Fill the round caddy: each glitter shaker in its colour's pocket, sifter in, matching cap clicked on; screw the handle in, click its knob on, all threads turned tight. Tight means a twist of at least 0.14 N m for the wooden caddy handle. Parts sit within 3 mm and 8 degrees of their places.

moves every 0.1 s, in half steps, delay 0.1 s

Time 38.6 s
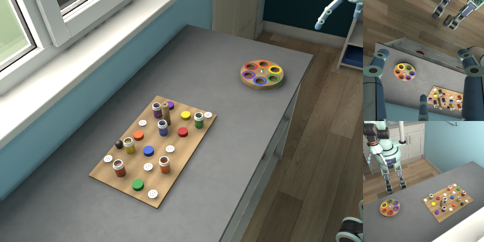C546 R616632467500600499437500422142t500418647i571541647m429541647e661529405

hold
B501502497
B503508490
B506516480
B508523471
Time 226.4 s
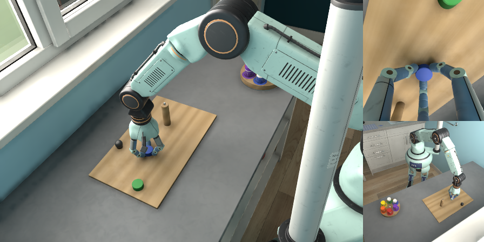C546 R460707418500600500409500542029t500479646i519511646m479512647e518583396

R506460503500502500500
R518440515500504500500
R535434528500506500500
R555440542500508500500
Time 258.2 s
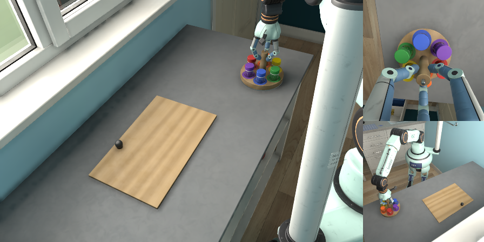C546 R569687512500600497443503582020t500481646i516509646m486508646e580582439

R500504500500538500500
R499504498500536500500
R499504498500536500500
R502504499500538500500
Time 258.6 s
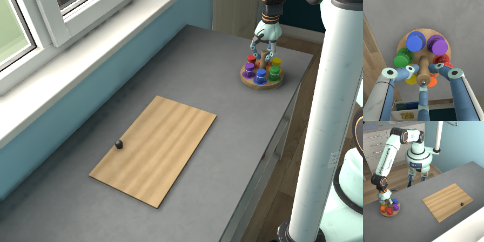C546 R569687512499600497467502594020t500481645i516510646m486508646e581581438

R502504499498538501500
R499504498498538501500
R499504498500534500500
R499504498500522500500
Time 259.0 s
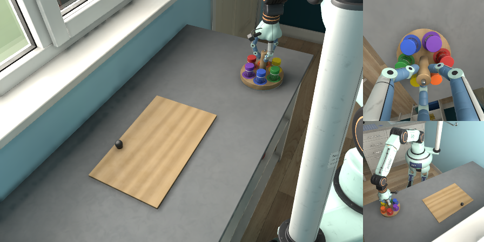C546 R569687512498600497495503600020t500481645i516510646m486508646e581581438

hold
R500504500
hold
R500500500500500500500
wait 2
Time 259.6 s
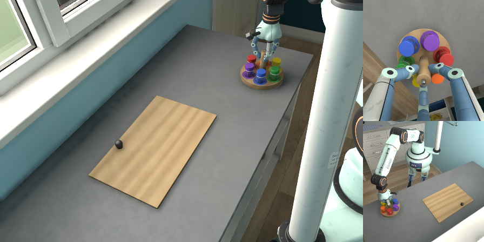C546 R569686512498600497501503600022t500480646i517510646m485508646e581581438

hold
Rt500512494i484491491m514491492
Rt500505498i493496497m506496497
Rt500499500i501500500m499500500
Rt500497500i502501500m498501500
Rt500496500i504502500m496502500
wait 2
Rm496503500
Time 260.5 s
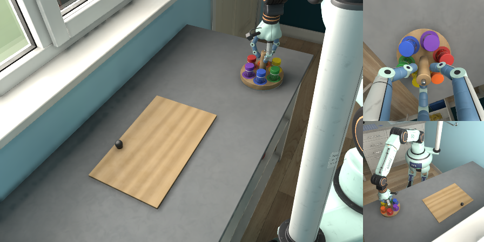C546 R569687512498600497501503600029t500477646i520512646m482510646e581581438

Rt500499500i501501500
R499500498502500499500t500499501
R495500496505496497500
R495500496505466497500
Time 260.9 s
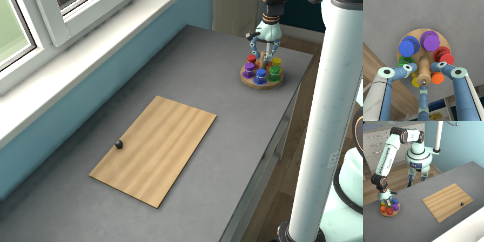C546 R569687511499600498501502600033t500476646i521512646m479512646e581581438

R499498498503430498500t500499500
R500500500501410497500
R500500500499406498500
R500500500499402498500
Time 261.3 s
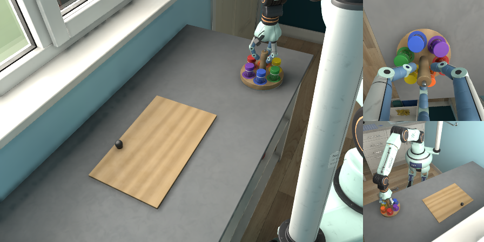C546 R568687511500600500450500587034t500475647i522513646m478513646e580579437

R500500500500404500500
R500500500500404500500
R500500500499402498500
R500500500501404497500
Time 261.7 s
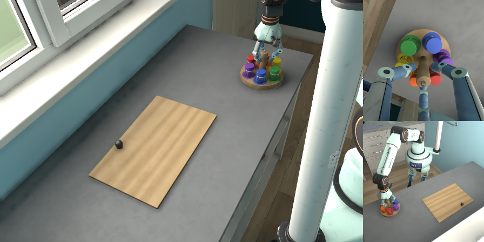C546 R569686511500600500403500523034t500475647i522513646m478513646e580579437

R500500500500404500500
R500500500500404500500
R500502500500402500500
R500500500501404497500
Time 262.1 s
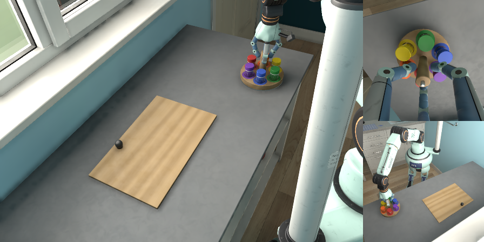C546 R569687511500600500408500460034t500475647i522513646m478513646e580579437

R500500500501404497500
R500500500500402500500
R500500500500408500500
R500500500500438500500
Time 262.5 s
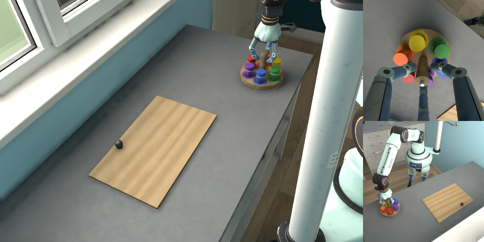C546 R569687511500600500458500409034t500475647i522513646m478513646e580579437

R500500500500474500500
R500500500
hold
Rt500503500i497498500m503498500
Rt500505500i496498500m504498500
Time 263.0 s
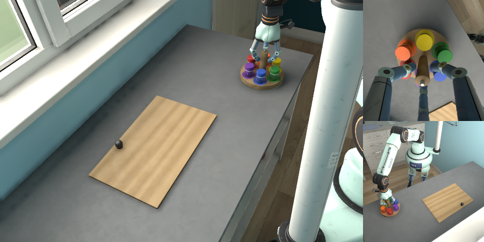C546 R569687511500600500477500403034t500475647i522513646m478513646e580579437

Ri496498500m504498500
Rt500505500i496498500m504498500
Rt500501500i496497500m504497500
Rt500499500i496497500m504497500
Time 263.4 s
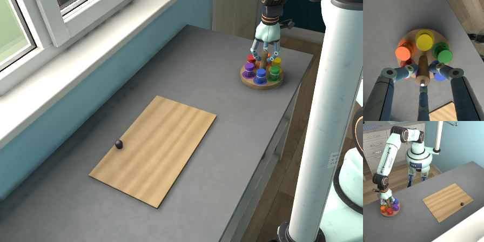C546 R569686511500600500477500403025t500479647i517510646m483510647e580579437

Rt500499500i498499500m500499500
Rt500507497i494497497m506497497
Rt500514495i488493493m513493493
Rt500518492i482490489m519490489
R500500500500504500500
R500500500500536500500t500515493i483489489m518489489
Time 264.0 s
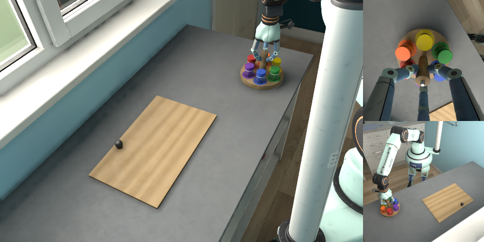C546 R569687511500600500476500403020t500481646i515509646m485509646e580579437

R500502500500578500500
R500502500500600500500
R500502500500604500500
R500504500501604502500
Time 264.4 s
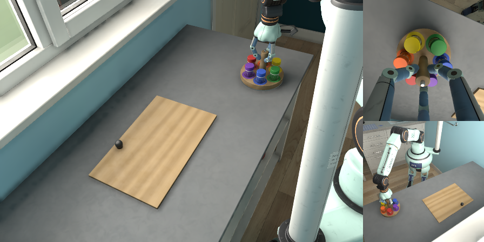C546 R568687511500600500427500432020t500481646i515509646m485509646e580579437

R500504500499606503500
R500504500498604501500
R500504500498606501500
R500504500501606502500
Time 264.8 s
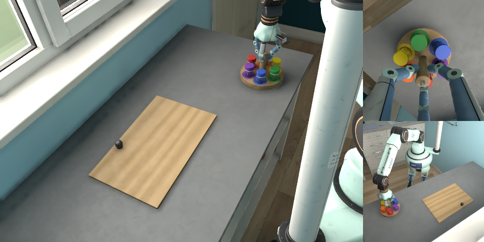C546 R568687511500600500400500505020t500481646i515509646m485509646e580580437

R500504500501606502500
R500504500498606501500i483490490m516488490
R502504499498604501500
R502504499501604502500
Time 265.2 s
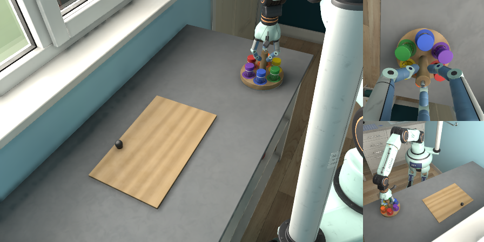C546 R568687512500600500434500575020t500481646i515509646m485509646e580580438

R502504499501604502500
R502504499499606503500
R502504499499606503500
R502504499500606500500
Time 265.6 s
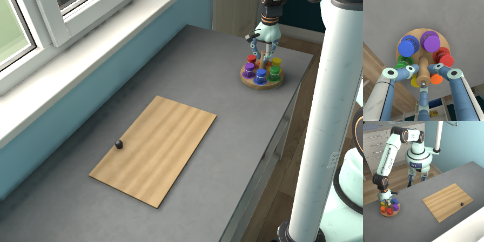C546 R569687512500600500508500600020t500481646i515509646m485509646e580580438

R501504497500604500500
R499504498501606502500
R502504499501604502500
R501504497498608501500
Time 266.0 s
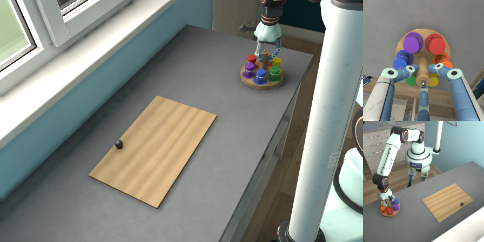C546 R569687512500600500583500556020t500481646i515509646m485510646e580580438

R499504498498606501500
R499504498500606500500
R501504497501606502500
R499504498501608502500m516487490
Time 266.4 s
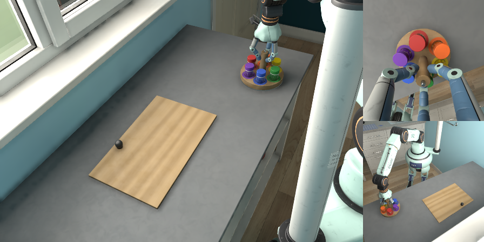C546 R569687511500600500599500490020t500481646i515509646m485510646e580580438

R499504498500606500500
R499504498500606500500
R499504498500602500500
R499504498498568501500
